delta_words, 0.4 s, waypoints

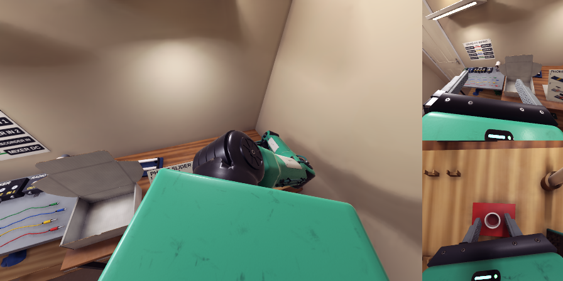R 303 800 597, -36 91 -20, -49 0 87, 54. L -462 202 -182, -57 27 78, 80 40 45, 110. Base. Head -78 45. Camera 851, 0 71 71, 100 0 0

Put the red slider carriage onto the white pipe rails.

R left 1 tipaway 0 close 54 L right 0
